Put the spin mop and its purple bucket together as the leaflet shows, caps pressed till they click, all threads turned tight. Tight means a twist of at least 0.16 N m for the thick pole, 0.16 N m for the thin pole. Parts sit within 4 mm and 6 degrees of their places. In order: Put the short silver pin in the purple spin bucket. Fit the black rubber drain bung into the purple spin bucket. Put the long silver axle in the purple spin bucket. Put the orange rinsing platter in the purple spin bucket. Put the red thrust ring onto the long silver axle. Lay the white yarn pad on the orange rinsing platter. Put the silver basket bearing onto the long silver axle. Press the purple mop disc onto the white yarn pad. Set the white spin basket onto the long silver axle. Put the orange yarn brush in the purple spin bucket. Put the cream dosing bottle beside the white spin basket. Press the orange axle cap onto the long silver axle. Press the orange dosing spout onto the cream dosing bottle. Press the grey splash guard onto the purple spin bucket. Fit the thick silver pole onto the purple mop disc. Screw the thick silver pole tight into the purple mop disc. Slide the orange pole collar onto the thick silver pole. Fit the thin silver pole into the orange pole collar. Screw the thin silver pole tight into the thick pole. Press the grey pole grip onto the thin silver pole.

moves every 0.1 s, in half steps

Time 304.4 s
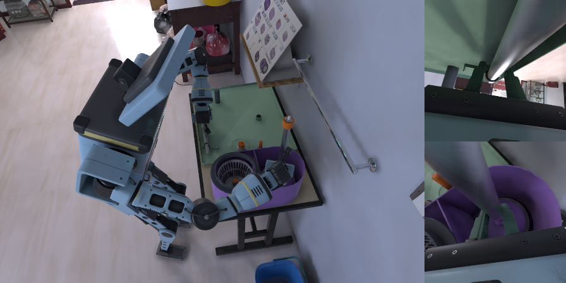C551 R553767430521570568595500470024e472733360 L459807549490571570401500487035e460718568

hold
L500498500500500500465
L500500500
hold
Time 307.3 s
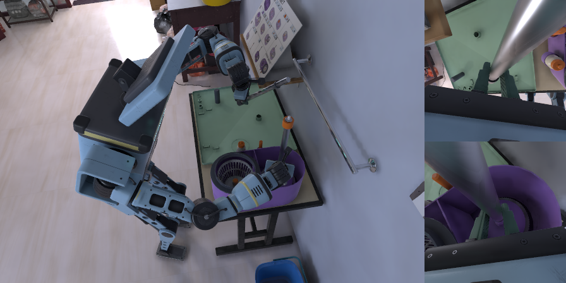C551 R553767431521570568595500470024e472733360 L521727494522594526472532410020e481682551

L551414452491474474500e523454452
L549412453494474474500
L546418456494474474500
L546416456494474474500
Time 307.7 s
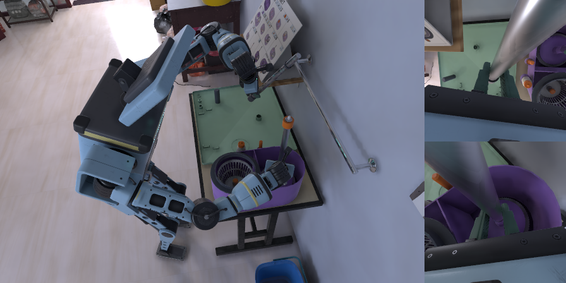C551 R553767431521570568595500470024e472733360 L532708483535590527497530405020e486673540

L545416454494474474500
L547418450494474474500
L543422445495474475500e509454424
L541424440495472475500
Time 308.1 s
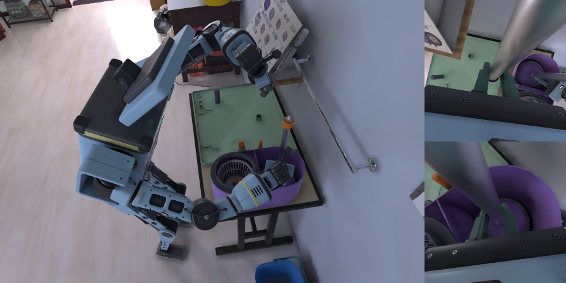C551 R553767431521570568595500470024e472733360 L541690473545584531521524405020e489664525

L537432432495472475500
L533442425493472477500
L531454419495470478500
L526464413495470478500
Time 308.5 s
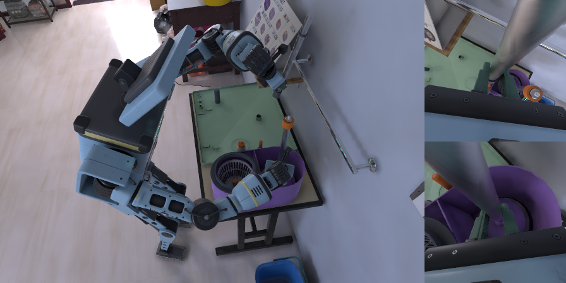C551 R553767431521570568595500470024e472733360 L549677457551577538545514412020e490657502

L522474408495470478500
L519484408493472480500e475498372
L514500417494478484500
L508510435497486487500
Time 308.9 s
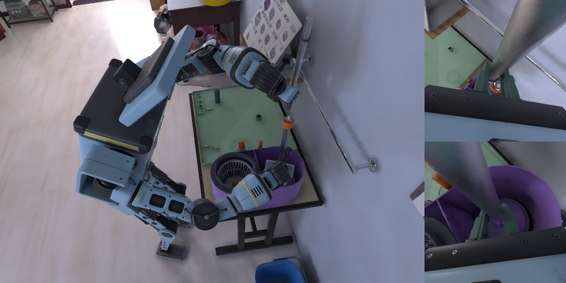C551 R553767430521570568595500470024e472733360 L553673437552572545564502423020e486657475

L504514465499492493500
L504506489
hold
hold
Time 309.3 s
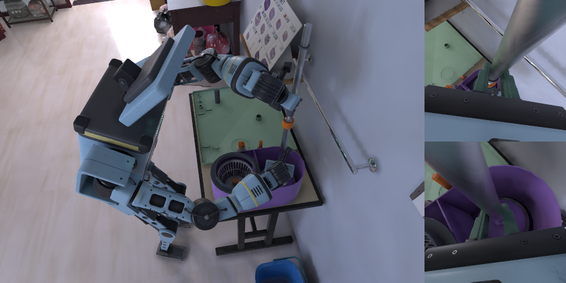C551 R553767431521570568595500470024e472733360 L553674433553571547567500425020e484659468

hold
hold
hold
L501500502
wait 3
L500510497
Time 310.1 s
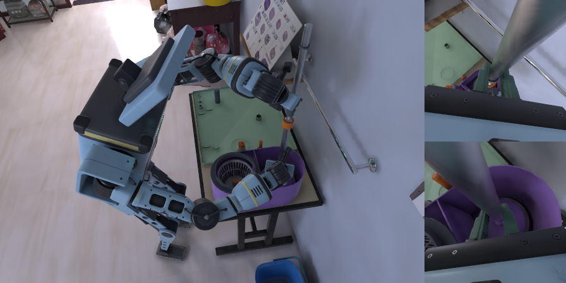C551 R553767430521570568595500470024e472733360 L554674433553571547566500425020e484659468

L500518497
L500520497
L500516500
L500510500
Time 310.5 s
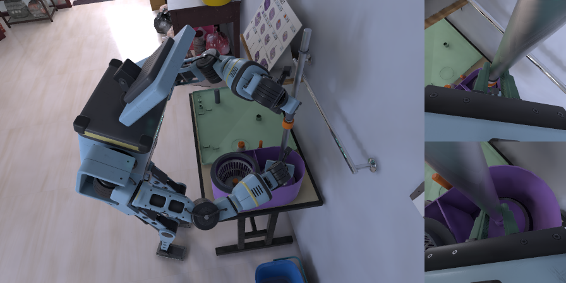C551 R553767430521570568595500470024e472733360 L554678432553571547567500425020e485661470

L500504500
hold
hold
L504504499498524501500
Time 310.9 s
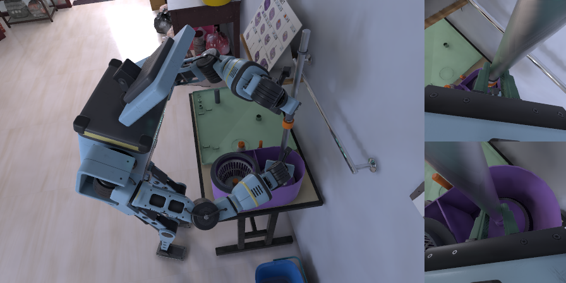C551 R553767430522570568595500470024e472733360 L554678432554570546565500424020e486661470

L503506497498550501500
L503506500498560501500
L503506497498570501500
L503506495498586501500
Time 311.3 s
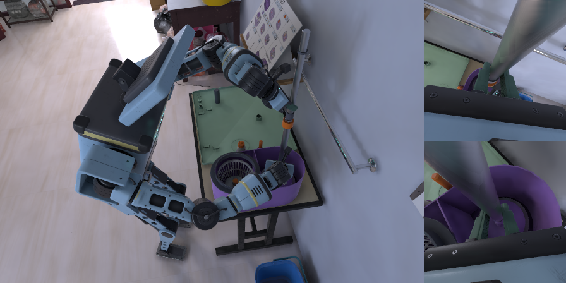C551 R552767430522571567595500469024e472733360 L554678431569570515521500402020e491660490

L503506495498594501500e515526626
L502504496498596501500
L499504496498596501500
L499504496498592501500
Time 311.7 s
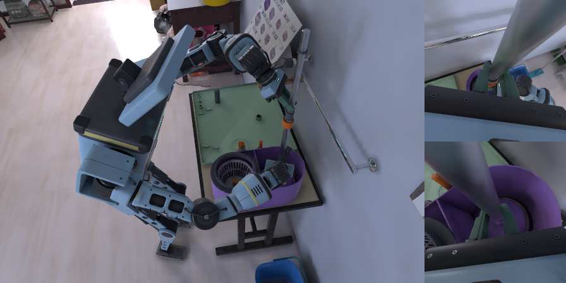C551 R552767431522571567595500469024e472733360 L554679430562571466452500412020e494667514

L499504496498588501500
L497504497498584501500
L497504497498582501500e508538504
L497504497498580501500
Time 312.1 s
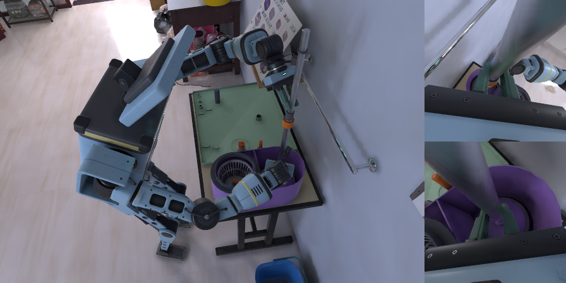C551 R553767431521571567595500469024e472733360 L553679430531571436410500457020e495677520

L496504498498580501500
L497504500498568501500
L497504500498550501500
L499504498498538501500
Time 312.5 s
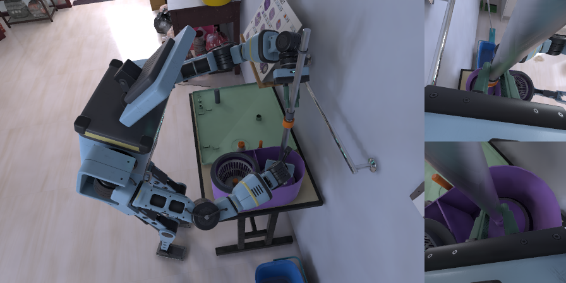C551 R553767431521571567595500469024e472733360 L552679430500571429400500501020e498679509

L499504498498534501500
L499504498500532500500
L499506498500532500500
L499506498498522501500
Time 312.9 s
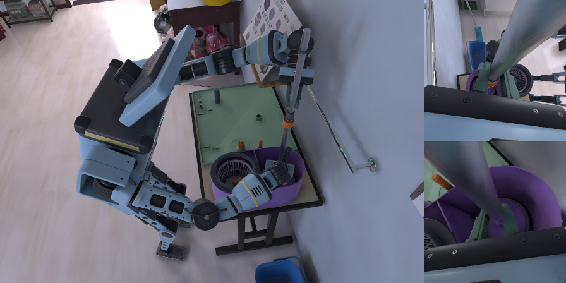C551 R553767431522570568595500469024e472734360 L552679430483571431403500524020e497675495

L500506500500508500513
L501506502
L500502500498500501500
hold
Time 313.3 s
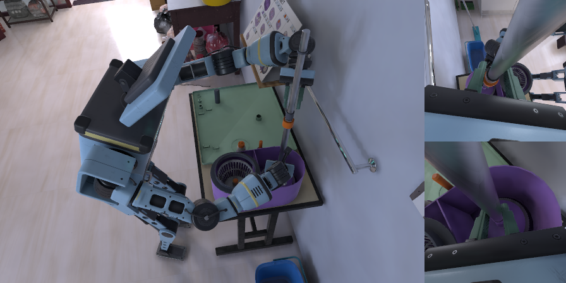C551 R553767431522570568595500470024e472734359 L552679430482570431403500525033e497674493

L502500499500498500500
L503500500500488500500
L503500500501474502500
L503500503500468500500
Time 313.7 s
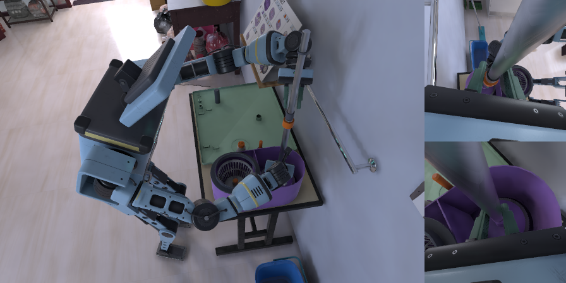C551 R553767431522570568595500470024e472734359 L552679429491571430401500513033e498677499

L501498502500468500500
L502498499500468500500
L502500499500468500500
L503502500500464500500e493502545
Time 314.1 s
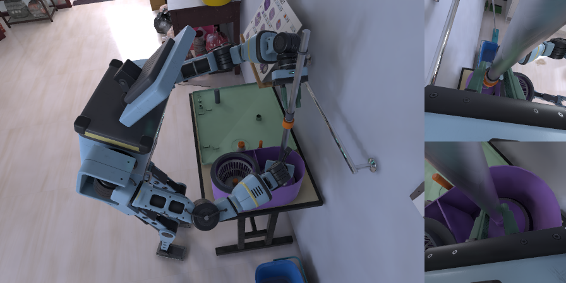C551 R553767431522570568595500470024e472734360 L552679429509571430401500488033e498680510

L504502502500446500500
L504502502501428502500
L504506502500422503500
L504502502500422500500
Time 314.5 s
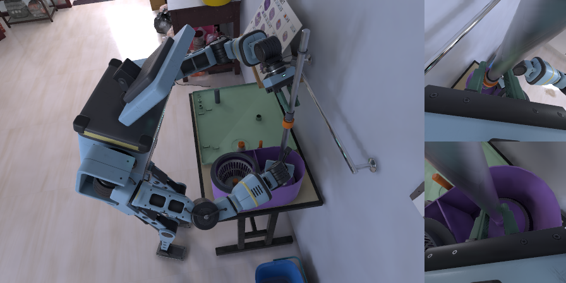C551 R553767431522570568595500470024e471733360 L553680430543571444420500440033e496678520

L503504503500420500500
L503504503500416503500
L504506505500410503500
L503504503501404502500
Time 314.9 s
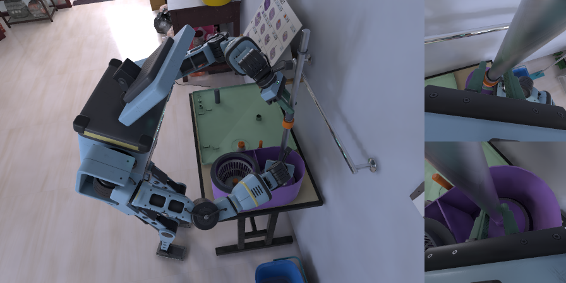C551 R553767431522570568595500470024e471733360 L554681431568571481473500404033e494669513

L501504504501394502500
L500502506501394502500
L498502504503412500500e479478379
L498500504503430500500
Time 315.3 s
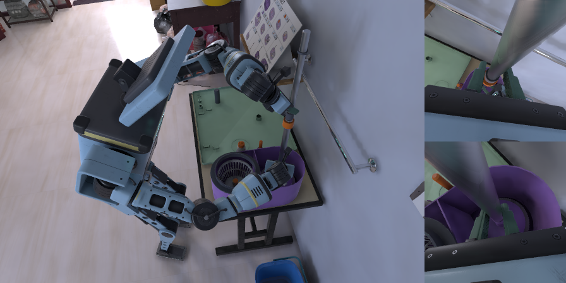C551 R553767430522570568595500470024e471733360 L554681432564571530542500409033e492663487

L497500505501438502500
L497502503500454500500
L497502500500478500500
hold
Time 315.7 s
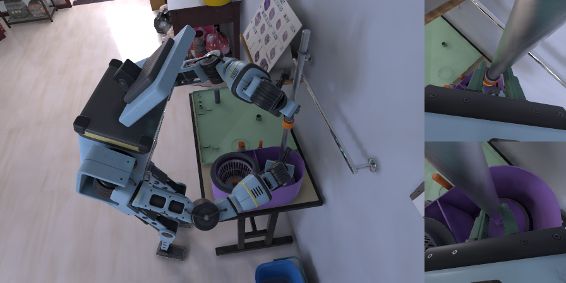C551 R553767430522570568595500470024e472734360 L553681432554571546565500424033e488664472

L501500502
hold
hold
L500500500500502500467
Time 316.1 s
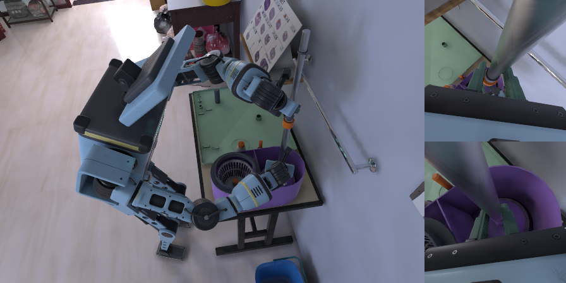C551 R553767431522570568595500470024e472733360 L554681432554571546565500424033e488664472

hold
hold
hold
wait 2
L503502500500514500500
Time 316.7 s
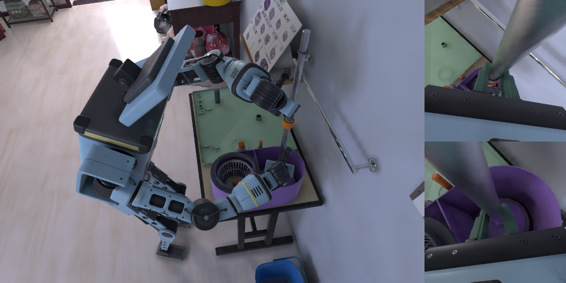C551 R553767431522570568595500470024e471733360 L554681432554571545564500423020e488664472

L504502499500538500500
L504504502500556500500
L506504500499570498500e522500610
L506504498499584498500
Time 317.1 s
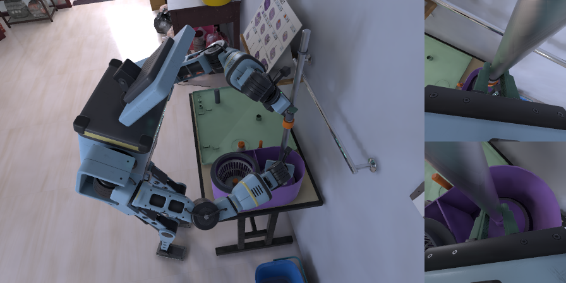C551 R553767431522571567595500469024e472733360 L554681432567571521530500405020e492663490

L505504496500590500500
L502504496500594500500
L499502496499592498500e503540597
L499502496499590498500
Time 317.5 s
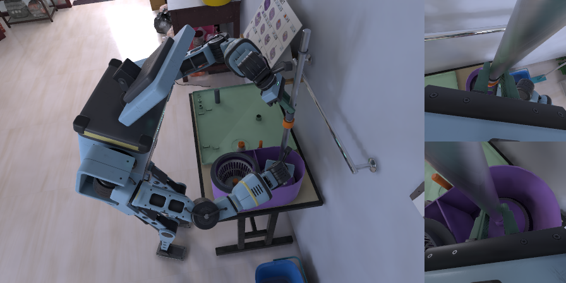C551 R553767431522571567595500470024e472733360 L554681431566571474463500407020e495670513

L499502496500588500500
L500502497498586501500
L499502498498584501500
L497502500500582500500
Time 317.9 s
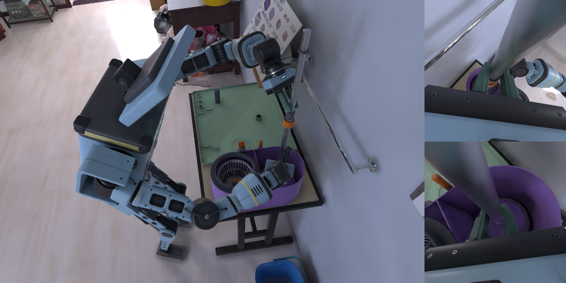C551 R553767431521571567595500469024e472733360 L554682430536571440415500448020e496680520

L496502498500580500500
L496502498498570501500
L497502497498554501500
L499502498500546500500
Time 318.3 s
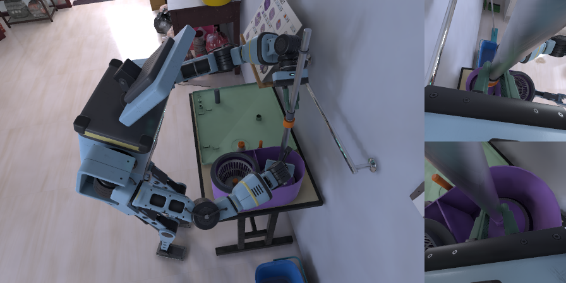C551 R553767431521571568595500469024e472733360 L553682430502571429400500498020e498681509

L498502501500544500500
L498502501500532500500
L499502498500514500513
hold
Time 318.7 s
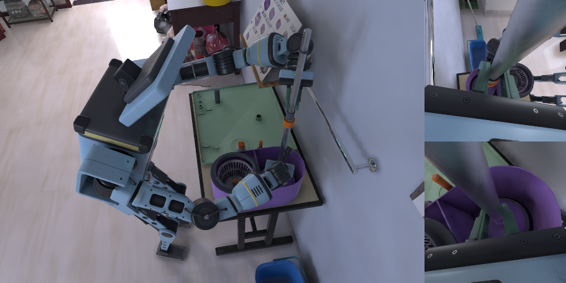C551 R553767431522570568595500469024e472733360 L552682430485571431402500521022e498677497

hold
hold
hold
L503500500500486500500
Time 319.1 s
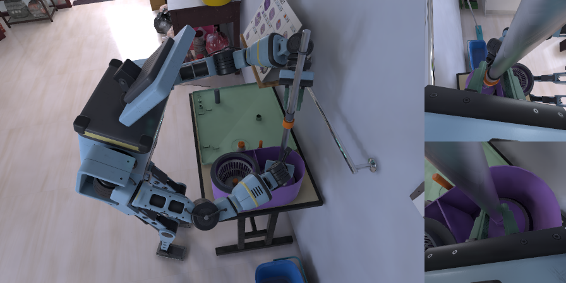C551 R553767431522570568595500470024e471734360 L552682430486571431402500520033e498677497

L503500500500468500500
L503498503500456500500
L501496502500454500500
L503498500498454501500e494506555
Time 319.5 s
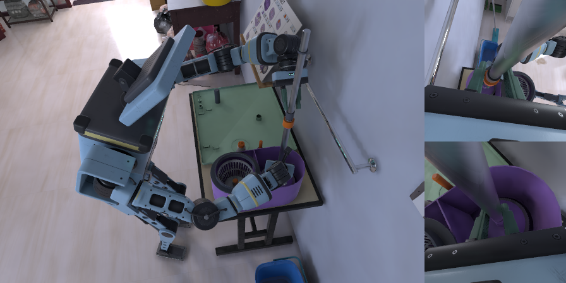C551 R553767431522570568595500470024e471733360 L553681430509571430401500487033e498682510

L503500500500442500500
L504498502501428502500
L503500503501420502500
L504500502500420500500
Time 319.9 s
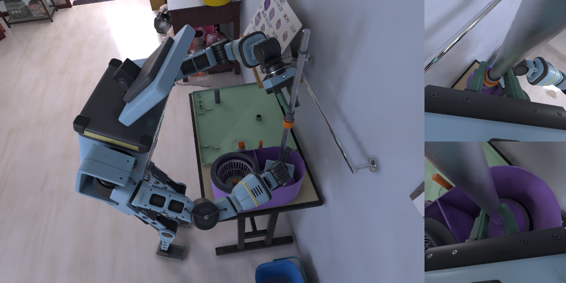C551 R553767431522570568595500470024e471733360 L554681430544571445422500438033e496680520

L504500502500420500500
L503500503500416503500
L504500505500406503500
L501502504501400502500
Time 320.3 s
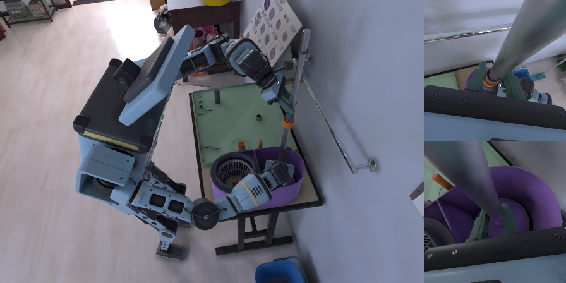C551 R553767431522570568595500470024e471733360 L554681431568571483477500403033e495671512

L501502504501396502500
L500502506501398502500e484466372
L498502504503412500500
L498502504503426500500e472488393
